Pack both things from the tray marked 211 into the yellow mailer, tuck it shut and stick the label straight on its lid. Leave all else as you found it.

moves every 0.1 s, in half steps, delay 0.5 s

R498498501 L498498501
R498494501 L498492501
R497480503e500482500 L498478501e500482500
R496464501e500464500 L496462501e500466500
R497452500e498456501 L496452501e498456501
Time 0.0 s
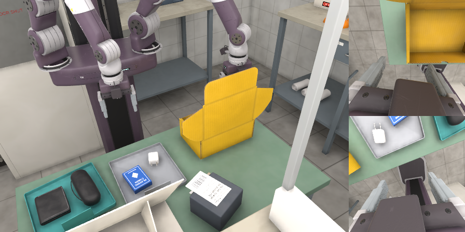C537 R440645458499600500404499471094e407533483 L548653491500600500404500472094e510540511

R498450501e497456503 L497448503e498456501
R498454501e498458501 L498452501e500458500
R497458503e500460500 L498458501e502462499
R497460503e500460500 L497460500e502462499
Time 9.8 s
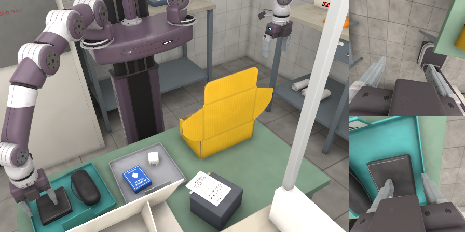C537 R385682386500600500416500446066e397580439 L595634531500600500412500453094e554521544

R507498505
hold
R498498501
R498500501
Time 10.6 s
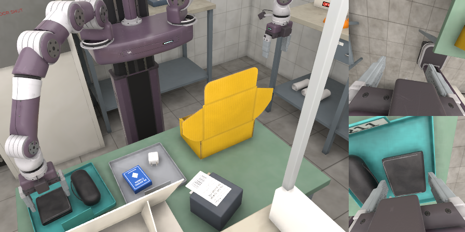C537 R391679390499600499416499446094e400572438 L595634531500600500412500453094e554521544

R498516501
hold
hold
R500498503500498500460
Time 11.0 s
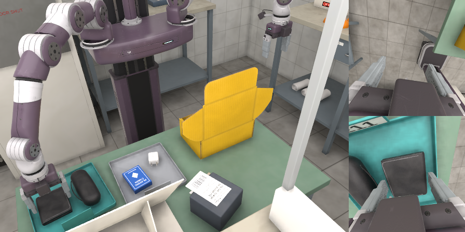C537 R391683390499600499416499446094e400577438 L595634532500600500412500453094e554521544

R501498502500498500460
R500498500500500500460
R498498501500500500490
R498498501500500500490
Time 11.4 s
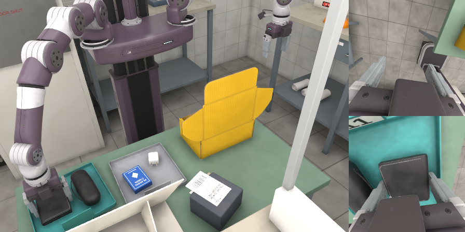C537 R391686390500600499416499446094e400579438 L595634531500600500412500453094e554521544

R500498503500500500490
hold
hold
hold
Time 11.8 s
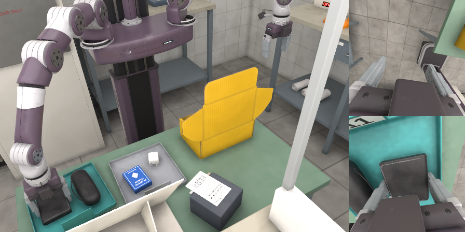C537 R391686390499600499416499445087e400579438 L595634531500600500412500453094e554521544

hold
R501472502
R507448505
R533440519500502500500
R560444536
R578450544
R587456549502502499500
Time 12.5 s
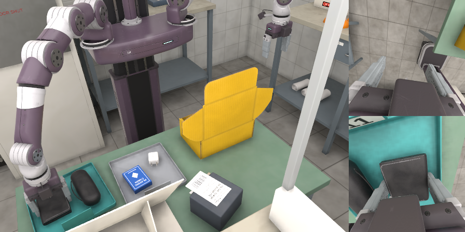C537 R391684390499600499416499445087e400577438 L595634531500600500412500453094e554521544

R590458552
R590458552
R591462553502502499500
R591466553
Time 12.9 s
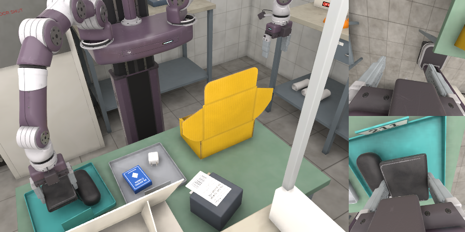C537 R403672396499600498416498446087e407560440 L595634532500600500412500453094e554521544

R594472554502502499500
R595480552
R597488554
R597492554502502499500
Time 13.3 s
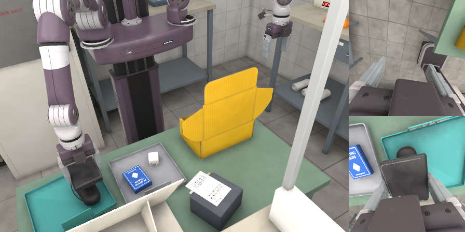C537 R423663408499600498415498448087e420547444 L595634532500600500412500453094e554521544

R595496555
R597500557
R598500555500502497500
R597500554
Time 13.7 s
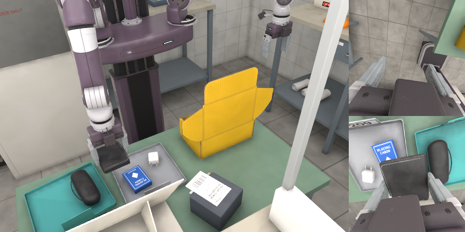C537 R444659419499600499414498448087e435540451 L595634532500600500412500453094e554521544

R595500555503502497500
R595498555
R595498555500502497500
R595500555
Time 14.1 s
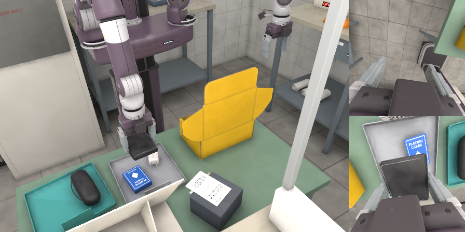C537 R465659432498600498414498450087e450539458 L595634532500600500412500453094e554521544

R595500555
R597498554502502499500
R598498555
R597500554500502497500
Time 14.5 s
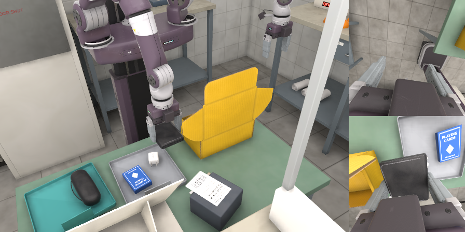C537 R486659443499600499413498451087e463540467 L595634532500600500412500453094e554521544

R592500555
R588498553
R569498540
R545498527500502497500
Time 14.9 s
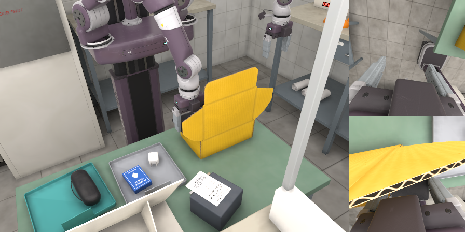C537 R505659454498600499412498452087e472543474 L595634532500600500412500453094e554521544

R522498513
R505498503
hold
hold
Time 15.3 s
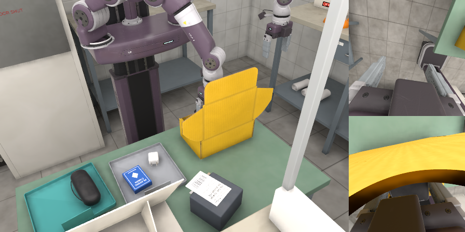C537 R526660466498600499412498453087e484551485 L595634532500600500412500453094e554521544

hold
hold
R491518502
R484540503500498500500
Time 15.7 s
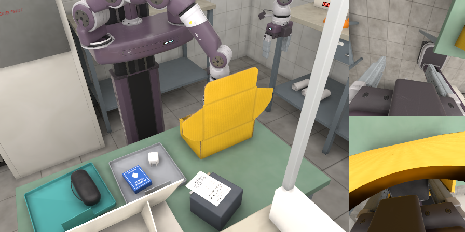C537 R529660468499600499411499454087e485552486 L595634532500600500412500453094e554521544

R487558500
R494566500
R497568500
R496562501
R496548501
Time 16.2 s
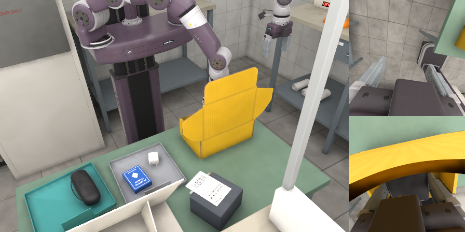C537 R528665468499600499412499453087e485555486 L595634532500600500412500453094e554521544

R497534500
R497528500
R498524501502500499510
R498514501
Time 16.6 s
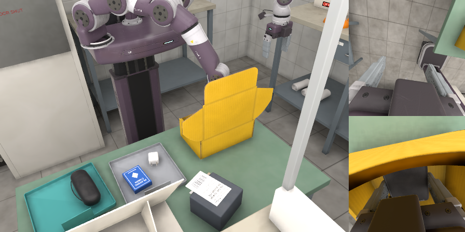C537 R527680468498600499412498453087e487568485 L595634532500600500412500453094e554521544

hold
hold
hold
hold
